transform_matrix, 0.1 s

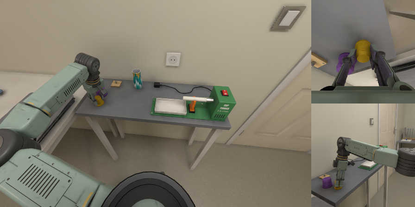R 779 244 39, 18 19 -97, -71 71 0, 36. Base. Head -8 46. Camera 236 -11 523, 69 -10 -72, -14 -99 0
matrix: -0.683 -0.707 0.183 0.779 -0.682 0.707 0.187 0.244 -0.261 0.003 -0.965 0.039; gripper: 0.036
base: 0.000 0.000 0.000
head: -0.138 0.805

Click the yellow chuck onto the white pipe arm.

matrix: -0.683 -0.707 0.183 0.779 -0.682 0.707 0.185 0.243 -0.260 0.002 -0.965 0.040; gripper: 0.000
base: 0.000 0.000 -0.001
